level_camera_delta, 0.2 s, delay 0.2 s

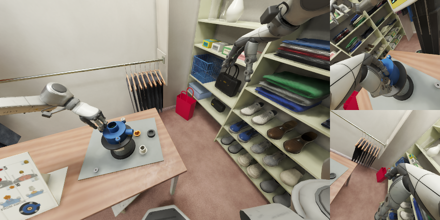R 261 171 400, 0 100 0, -13 0 99, 104, tips 9 -10 133, 25 112 135, 7 113 135, -11 113 131. L -351 466 366, 7 100 0, -99 7 13, 27, tips 15 -29 134, 26 -73 135, 7 -71 135, -11 -44 71. Base. Camera 699, 0 68 73, 100 0 0

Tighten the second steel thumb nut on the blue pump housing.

R501501501500500500500 L502500500494411498502t500500500m499497501r500500500 B500500500
